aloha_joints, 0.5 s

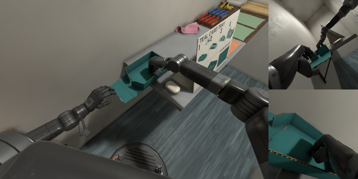R joints 72 18 -83 71 66 -31 5, 608 43 816, 17 19 -97, 62 74 25, 0, tips 10 44 119, 21 49 125, 3 52 125, -13 51 122, -27 53 109. L joints -33 52 -6 123 24 18 12, 350 216 830, 67 -45 -59, -49 33 -81, 47, tips 15 -16 124, 21 -77 125, 4 -78 125, -13 -78 121, -27 -80 109. Torso joints 259. Base. Head 14 52. Camera 96 20 1337, 54 15 -83, 24 -97 -2
[-0.575, 0.916, -0.098, 2.143, 0.425, 0.318, 0.202, 0.49, 0.015, -0.016, 0.124, 0.021, -0.077, 0.125, 0.004, -0.078, 0.125, -0.013, -0.078, 0.121, -0.027, -0.080, 0.109, 1.261, 0.322, -1.455, 1.240, 1.154, -0.549, 0.092, 0.00, 0.010, 0.044, 0.119, 0.021, 0.049, 0.125, 0.003, 0.052, 0.125, -0.013, 0.051, 0.122, -0.027, 0.053, 0.109, 0.259, 0.000, 0.000, 0.000, 0.245, 0.909]

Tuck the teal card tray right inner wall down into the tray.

[-0.562, 0.902, -0.140, 2.085, 0.403, 0.384, 0.198, 0.49, 0.015, -0.015, 0.124, 0.021, -0.077, 0.125, 0.004, -0.077, 0.125, -0.013, -0.078, 0.121, -0.027, -0.080, 0.109, 1.254, 0.319, -1.461, 1.232, 1.161, -0.552, 0.087, 0.00, 0.009, 0.044, 0.119, 0.022, 0.048, 0.124, 0.003, 0.051, 0.126, -0.012, 0.051, 0.122, -0.027, 0.054, 0.109, 0.259, 0.000, 0.000, 0.000, 0.246, 0.909]
